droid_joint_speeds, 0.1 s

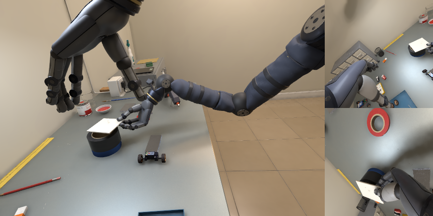R joints 28 24 -4 88 45 -67 152, 696 -272 96, 87 50 -2, 2 -8 -100, 0, tips 15 41 124, 20 55 126, 3 53 125, -12 48 121, -27 50 109. L joints 105 23 -81 94 70 -91 70, 573 34 314, 0 0 -100, -100 0 0, 96, tips 15 12 123, 21 -106 124, 4 -106 125, -13 -107 122, -28 -104 102. Torso joints 608. Camera 444 285 410, 14 -89 -43, -99 -9 -12

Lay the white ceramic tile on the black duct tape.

[-0.07, -0.04, 0.01, -0.10, 0.00, 0.13, -0.10, 1.00, 0.000, 0.000, 0.000, 0.000, 0.000, 0.000, 0.000, 0.000, 0.000, 0.000, 0.000, 0.000, 0.000, 0.000, 0.000, 0.00, 0.00, 0.00, 0.00, 0.00, 0.00, 0.00, 0.00, 0.000, 0.000, 0.000, 0.000, 0.000, 0.000, 0.000, 0.000, 0.000, 0.000, 0.000, 0.000, 0.000, 0.000, 0.000, 0.000]
